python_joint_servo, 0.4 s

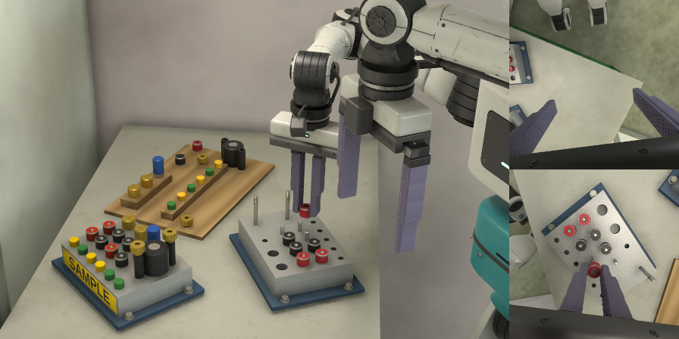R joints 108 78 -97 129 -80 97 11, 331 -320 124, 0 -1 -100, 65 -76 0, 21. L joints 139 13 -111 74 -43 98 -125, 437 57 344, 0 0 -100, 0 100 0, 128. Torso joints 317. Base. Camera 946 826 894, -36 -80 -47, -91 40 1
right.servo_j([1.891, 1.356, -1.690, 2.252, -1.396, 1.685, 0.199])
right.gripper.move(0.021)
left.servo_j([2.426, 0.223, -1.933, 1.286, -0.748, 1.704, -2.180])
left.gripper.move(0.128)
torso.move(0.317)
base.move(0.000, 0.000, 0.000)

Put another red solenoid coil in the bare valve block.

right.servo_j([1.843, 1.353, -1.712, 2.271, -1.444, 1.627, 0.214])
right.gripper.move(0.011)
